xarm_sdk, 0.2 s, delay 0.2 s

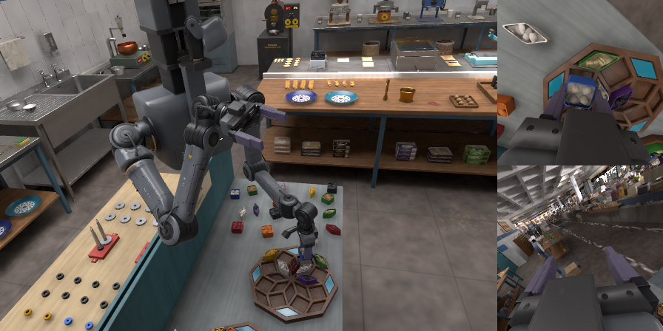R 502 -1 775, 95 30 -8, 27 -93 -26, 94. L 387 235 82, 0 0 -100, 90 -44 0, 50. Base. Camera 1066 -426 1143, -71 44 -55, 57 81 -8
right.set_servo_cartesian([501.6, -0.7, 775.5, -106.4, -74.1, -56.6])
right.set_gripper_position(850)
left.set_servo_cartesian([387.4, 235.4, 82.0, -180.0, 0.0, 63.8])
left.set_gripper_position(454)
base.move(0.0, 0.0, 0.0)

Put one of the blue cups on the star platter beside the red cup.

right.set_servo_cartesian([501.6, -0.8, 775.8, -106.4, -74.1, -56.6])
left.set_servo_cartesian([385.5, 232.1, 50.6, -180.0, 0.0, 63.6])
left.set_gripper_position(410)
base.move(-0.1, 0.2, 0.0)
